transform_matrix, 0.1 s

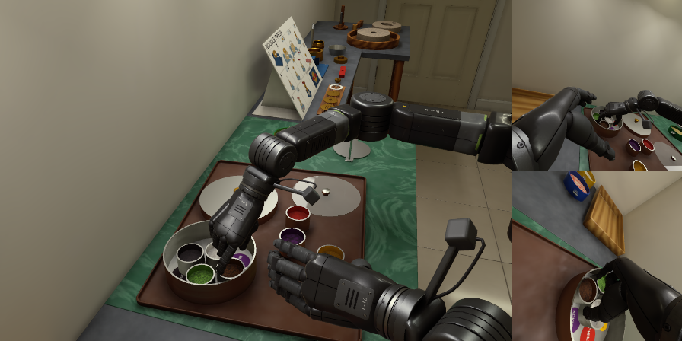R 646 -60 76, 21 -11 -97, 48 88 0, 42, tips 15 8 124, 14 86 125, 6 44 65, -10 43 57, -22 41 51. L 501 122 260, 13 -86 -50, -97 0 -24, 96, tips 15 12 123, 21 -106 124, 4 -106 125, -13 -107 122, -28 -104 102. Camera 565 547 676, 4 -84 -54, -100 -4 -1
right matrix: -0.853 0.479 0.207 0.646 0.465 0.878 -0.114 -0.060 -0.236 -0.001 -0.972 0.076; gripper: 0.042; thumb: 0.015 0.008 0.124; index: 0.014 0.086 0.125; middle: 0.006 0.044 0.065; ring: -0.010 0.043 0.057; little: -0.022 0.041 0.051
left matrix: -0.208 -0.970 0.128 0.501 -0.517 -0.002 -0.856 0.122 0.830 -0.244 -0.501 0.260; gripper: 0.096; thumb: 0.015 0.012 0.123; index: 0.021 -0.106 0.124; middle: 0.004 -0.106 0.125; ring: -0.013 -0.107 0.122; little: -0.028 -0.104 0.102

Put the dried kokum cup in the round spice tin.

right matrix: -0.885 0.409 0.222 0.612 0.396 0.913 -0.100 -0.086 -0.244 -0.001 -0.970 0.092; thumb: 0.016 0.007 0.124; index: 0.015 0.086 0.125; middle: 0.006 0.043 0.072; ring: -0.010 0.042 0.060; little: -0.022 0.040 0.055
left matrix: -0.209 -0.970 0.128 0.500 -0.519 -0.001 -0.855 0.122 0.829 -0.245 -0.503 0.260
